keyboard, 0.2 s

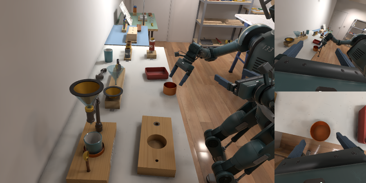R 252 583 1086, -45 87 -19, -38 0 93, 104. L 347 324 646, -31 7 95, 95 -6 32, 110. Base. Camera 669, 2 53 85, 100 -3 0

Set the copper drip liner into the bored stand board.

R> a21 f17 s7
